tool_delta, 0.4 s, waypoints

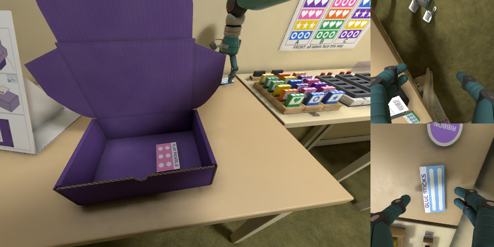R 170 239 587, -1 100 0, -36 0 93, 81, tips 0 -50 146, 12 48 146, -12 49 147. L -390 111 -139, 1 100 -3, -30 -2 -95, 90, tips 0 54 146, 12 -53 146, -12 -54 146. Base. Head -42 42. Camera 1037, 0 67 74, 100 0 0

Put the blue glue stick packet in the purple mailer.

R501502510500499498486t500507499i500489500m500489499 L500500500500500500501t500500500i500500500m500500500 B500500500 E501500
